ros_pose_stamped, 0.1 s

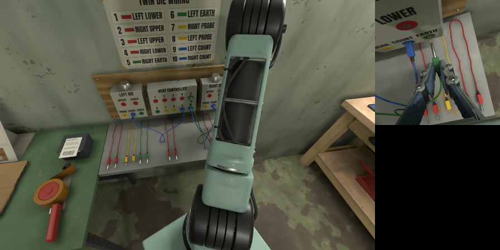R 456 -410 140, 29 -11 -95, -36 -93 0, 12. Camera -12 96 750, 58 -34 -74, -50 -87 0
pose: {position: {x: 0.4557, y: -0.4104, z: 0.1399}, orientation: {x: 0.971, y: -0.181, z: 0.156, w: 0.027}}
gripper: {position: 0.0117}

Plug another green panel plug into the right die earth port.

pose: {position: {x: 0.4646, y: -0.4132, z: 0.1389}, orientation: {x: 0.971, y: -0.181, z: 0.154, w: 0.021}}
gripper: {position: 0.0000}
